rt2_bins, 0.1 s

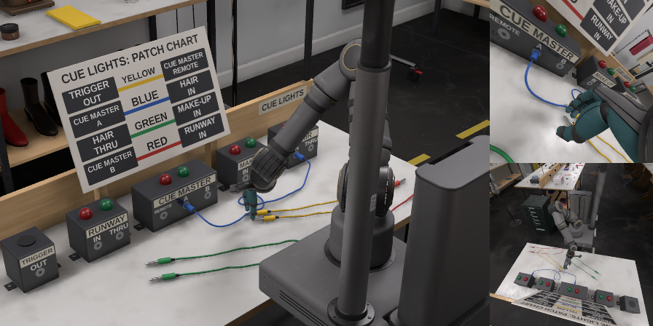R 411 0 59, -2 5 -100, 87 -48 -4, 27, tips 13 19 105, 18 59 105, 4 59 105. Base. Camera -758 1016 1120, 65 -56 -51, -65 -76 0

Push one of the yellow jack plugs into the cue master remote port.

0 126 113 127 128 128 128 170 128 128 128 128 128 128 128 128 128 128 128 128
